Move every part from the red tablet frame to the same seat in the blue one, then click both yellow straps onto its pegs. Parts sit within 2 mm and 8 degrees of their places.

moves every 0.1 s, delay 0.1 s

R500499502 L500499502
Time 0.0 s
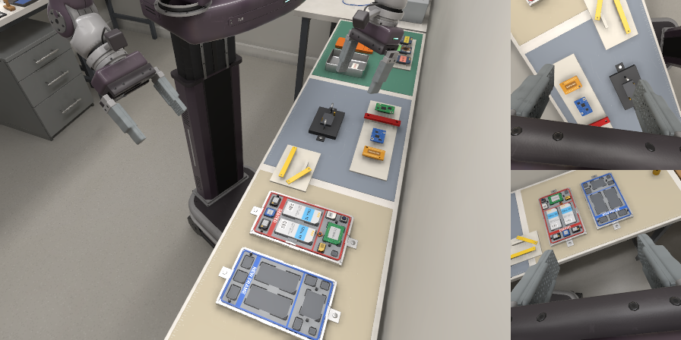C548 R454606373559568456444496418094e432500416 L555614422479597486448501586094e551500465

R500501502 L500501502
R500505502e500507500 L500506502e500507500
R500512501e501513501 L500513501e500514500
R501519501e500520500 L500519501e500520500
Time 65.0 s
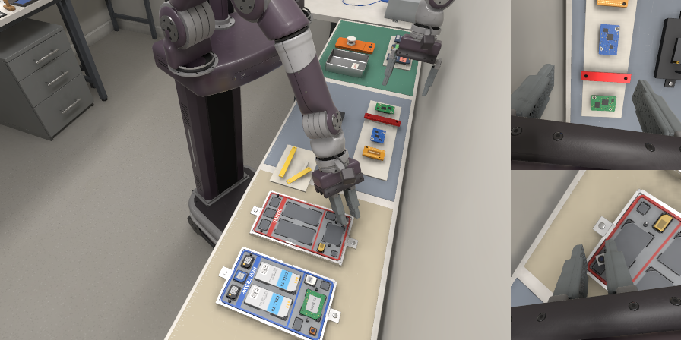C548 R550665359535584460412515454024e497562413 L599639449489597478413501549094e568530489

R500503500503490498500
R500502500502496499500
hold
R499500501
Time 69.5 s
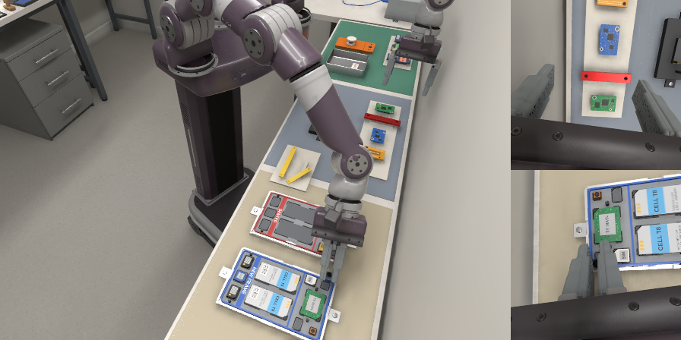C548 R531663323482578440405501531011e505576400 L599639449489597477413501549094e568530489

R498507500
R499501501500501500500
hold
hold
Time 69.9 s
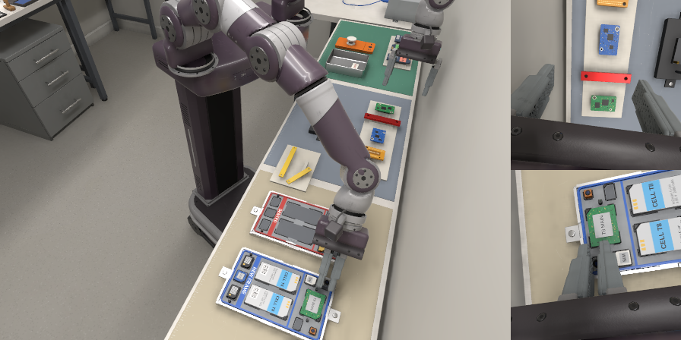C548 R531667322476579443408499538011e507582398 L599639449489597478413501549094e568530489

hold
R498499500500504495500
R497500500501509491500
R496500501502511489500
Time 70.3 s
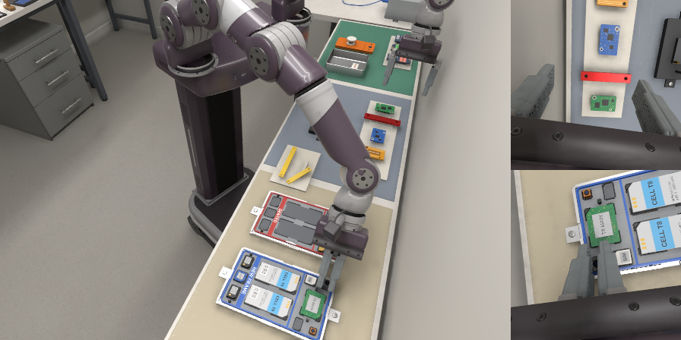C548 R530667321477580444409503542011e507582398 L599639449489597478413501549094e568530489

R496500501502511489500
R497499501501509490500
R498499500501507493500
hold
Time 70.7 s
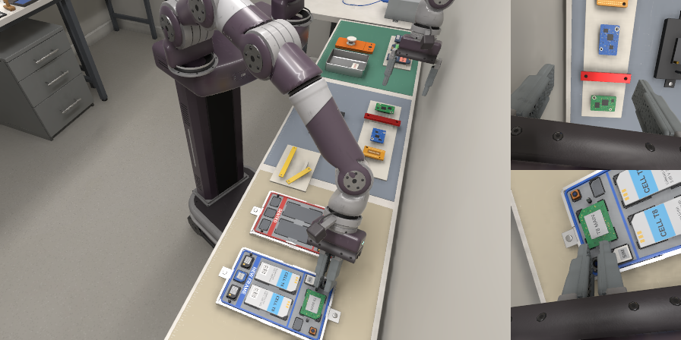C548 R529667321481584449417515554011e505580396 L599639449489597478413501549094e568530489

R499499501500501499500
hold
hold
hold
hold
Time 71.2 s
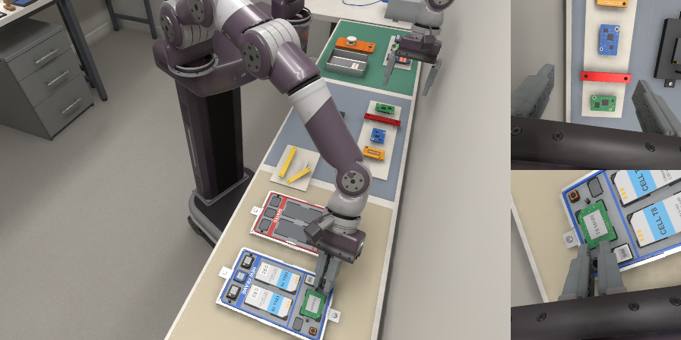C548 R529667321482584449419516556011e504579396 L599639449489597478413501549094e568530489

R499501501
R499503501
R499503501
R499502501
R499502501
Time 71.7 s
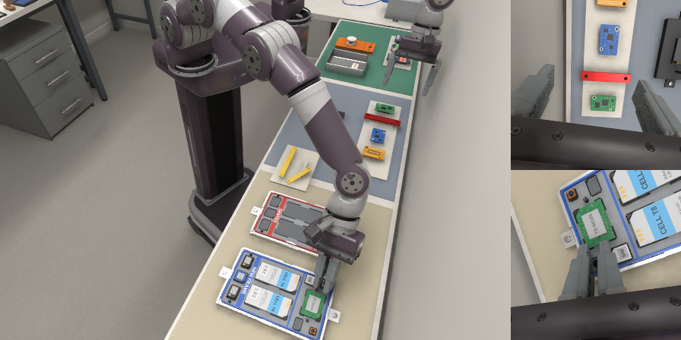C548 R529668322481584449419516556011e504580396 L599639449489597478413501549094e568530489

R499502501
hold
hold
R499500501501500500504
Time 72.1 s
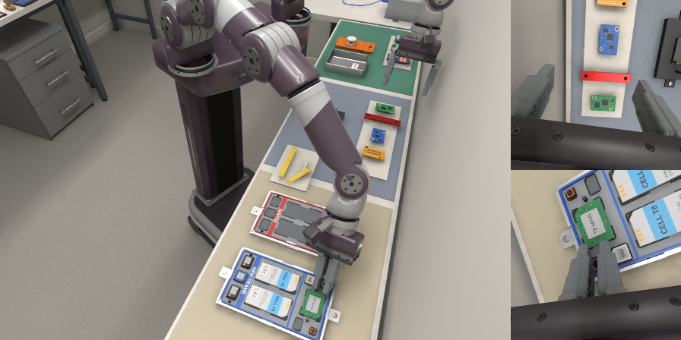C548 R529669322482584449419516556011e504581396 L599639449489597478413501549094e568530489

hold
R499497501
R499492501
R500486505498499502500
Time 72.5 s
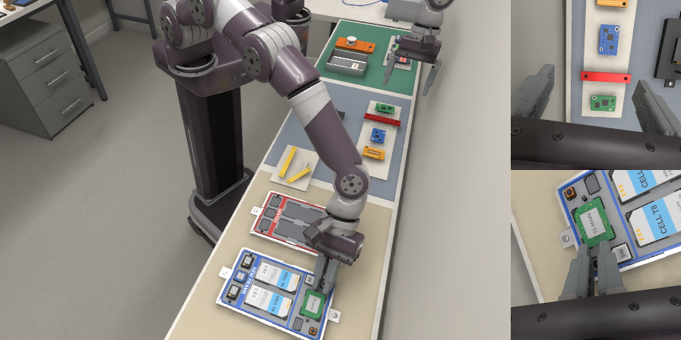C548 R529669322481585450419515556011e504581396 L599639449489597478413501549094e568530489

R501482513497496505500
R501483525495493509500
R502488534494492512500
R503496537493492512500
